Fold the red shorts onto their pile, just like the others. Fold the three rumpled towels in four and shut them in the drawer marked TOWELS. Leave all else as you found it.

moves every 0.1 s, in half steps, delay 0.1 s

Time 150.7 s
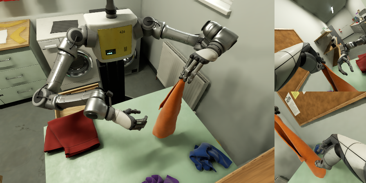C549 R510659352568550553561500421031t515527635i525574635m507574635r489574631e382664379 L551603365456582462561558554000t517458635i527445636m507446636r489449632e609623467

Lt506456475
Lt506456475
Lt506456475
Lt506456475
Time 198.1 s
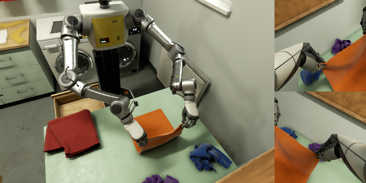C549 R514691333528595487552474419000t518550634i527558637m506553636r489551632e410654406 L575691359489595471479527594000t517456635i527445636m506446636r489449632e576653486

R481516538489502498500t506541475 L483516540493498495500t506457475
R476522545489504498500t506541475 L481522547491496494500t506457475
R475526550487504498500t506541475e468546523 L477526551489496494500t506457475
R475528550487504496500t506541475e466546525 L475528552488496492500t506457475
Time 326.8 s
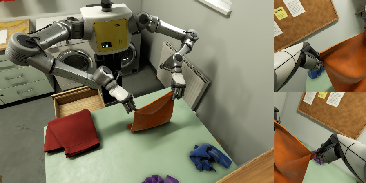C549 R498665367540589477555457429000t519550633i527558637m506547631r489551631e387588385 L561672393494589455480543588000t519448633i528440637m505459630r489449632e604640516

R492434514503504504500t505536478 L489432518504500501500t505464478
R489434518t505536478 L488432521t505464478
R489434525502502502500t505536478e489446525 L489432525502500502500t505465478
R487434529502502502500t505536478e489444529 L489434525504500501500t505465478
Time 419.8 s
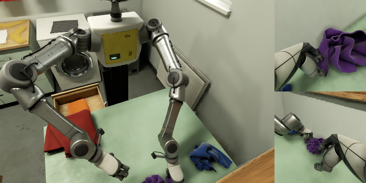C549 R487691304529594520575491434049t513518634i525584635m506584635r488584631e394598352 L555731295504600492463508593031t515473634i525426636m507427634r489425631e559639399

Lt501494500i500506500m500503501r500504500
Lt501494500i500507500m500504501
Lt501495500i500506500m500499501r500504500
Lt501495500i500507500m500498501r500504500
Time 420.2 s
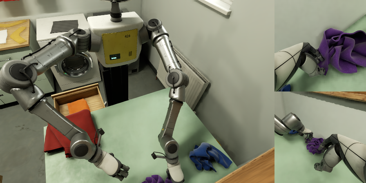C549 R487691304529594520575491434049t513518634i525584635m506584635r488584631e394598352 L555731295504600492463509593022t515468635i525431636m506430634r489429631e559639399

Lt501495500i500508499r500504500
Lt501495500i499509499r500504500
Lt501495500i499504499r500505500
Lt501495500r500505500
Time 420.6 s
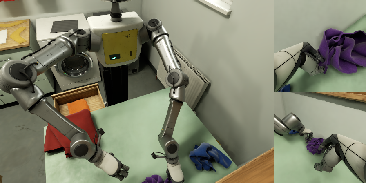C549 R487691304529594520575491434049t513518634i525584635m506584635r488584631e394598352 L555731295503600492463508593015t516463635i525436637m506429634r489433631e559639399

Lt501495500r500505500
Lt501494499r500505500
Lt501494499r500505500
Lt501494499m500498501r500505500
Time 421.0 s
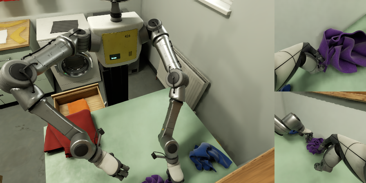C549 R487691304529594520575491434049t513518634i525584635m506584635r488584631e394598353 L555731295503600492463508593012t517460635i525435636m506429634r489438631e559639399

Lt501495500r500506500
Lt501495500m500497502r500506500
Lt501494500r500506500
Lt501490497i499507498m500499501r500495499
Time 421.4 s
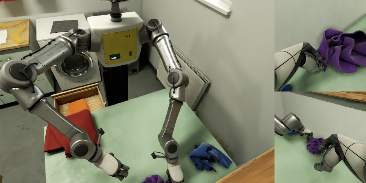C549 R487691304529594520575491434049t513518634i525584635m506584635r488584631e394598352 L554731295503600492464508593009t517457636i525434636m506428634r489444632e559639399

Lt503474489i498517494m500504500r500493499
Lt505461478i496525489m500509497
Lt506459475i495528487m500510497
Lt505461476
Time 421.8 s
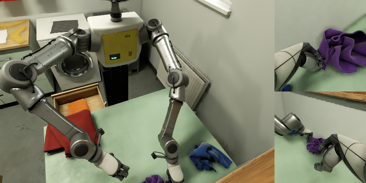C549 R487691304529594520575491434049t513518634i525584635m506584635r488584631e394598352 L554731295503600492464508593001t518451634i525435636m506431633r489439631e559639399

Lt505462476
Lt505462477
Lt505462477
Lt505462477
Lt505462477
Lt505462477
L498508511t505462477
L498502513t505462477
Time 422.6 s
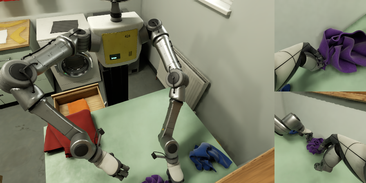C549 R487691304529594520575491434049t513518634i525584635m506584635r488584631e394598352 L554731295503600493463508593000t519450634i526435636m506434632r489439631e559639399

L498492519500502500500t505462477
L498480523t505462477m500505499
L499470525498502498500t505462477
L499462525496504499500t505462477r500501500
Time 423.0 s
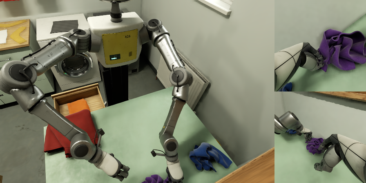C549 R487691304529594520575491434049t513518634i525584635m506584635r488584631e393598353 L554729297503600492464509593000t519449633i527435636m506435632r489438631e563635400

L497460525496504501500t505462476
L499462525498504500500t505462476i494529487
L498464523498504500500t505462476m500504498
L498464521498504498500t505462476
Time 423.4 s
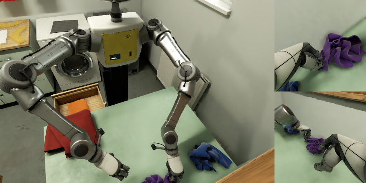C549 R487691304529594520575491434049t513518634i525584635m506584635r488584631e393597353 L553721302504599489467512594000t519449633i526435636m506436632r489439631e572628402

L500470518498502498500t505462476
L501476516498502500500t505462476
L498484511t505462477
L501492506t505462477e495494497
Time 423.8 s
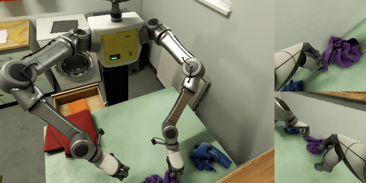C549 R487691304529594520575491434049t513518634i525584635m506584635r488584631e393597353 L553716305504599487468514594000t519449633i526435636m506436632r489439631e577623404

L501498504500500500500t505462477
Lt505462477
Lt505462477
R501496504502500500500t501505500i500497500m500497500r500497500 L501492506t505462477
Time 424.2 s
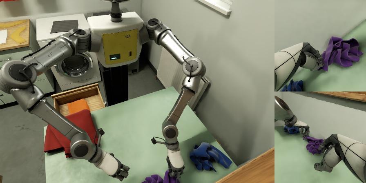C549 R487691304529594520575491434049t513518634i525584635m506584635r488584631e393597353 L553716305504599487468514594000t519449633i526434637m506435632r489439631e577622404

R501496506504502497500t501506500i500496500m500496500r500495500 L500482512498502500500t505462477
R501494506505502495500t501506500m500496500 L500468518498504498500t505462477
R502492508509504492500t501504500i500496500m500496500r500495500 L500456522496506499500t505462477
R502490510511504492500i500496500m500496500 L499444525496508499500t505462477
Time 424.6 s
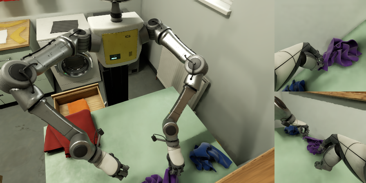C549 R487690304531592523574491433040t514524634i525580635m506580635r488580631e393597353 L553711307505599485470515594000t519449633i526434637m506435632r489439631e580619405

R502492512513504491500t500499500i500500501m500501500 L500440531496508499500t505462477e530456519
R504492511512504489500t500507499i500498500m500499500 L502438532496508499500t505462476m500505498e529450521
R504492511512506489500t500501500i501500500 L502438532496508499500t505462476e527454521
R502490512512506489500t500504500i500497500 L500438533496508499500t505462476e527460523
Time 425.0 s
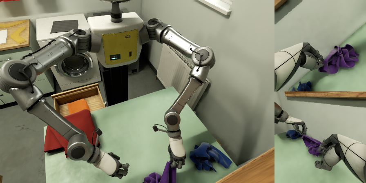C549 R488689306538588529571492431037t514525634i525578635m506578635r489577631e393597353 L553701311505598482475519595000t519448633i526434637m506435632r489439631e587610410

R503492514512504489500t500509498i500493499m500496499 L500438533496508499500t505462476e525462524
R503494516512504489500t500498500i500499500m500499500 L502440532496508501500t505462476e526460528
R505492515512504489500 L502438532496508501500t505462476e524460528
R505490513512504489500 L502438532496508499500t505462476e522460528
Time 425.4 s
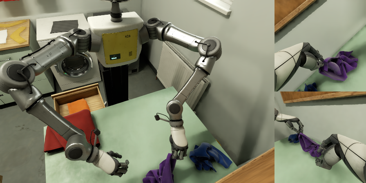C549 R489687308545582535568493427025t516533633i525573635m506575634r489577631e391598353 L553688317505597478481523595000t519448633i526434637m506435632r489439631e593601416

R505492513512504489500 L503438534496508499500t505462476e520462529
R503494516510506490500 L503440534496508499500t505462476e521460533
R503494518511506492500 L505440536496508501500t505462476e519460533
R503492518511506492500 L505440536496508501500t505462476
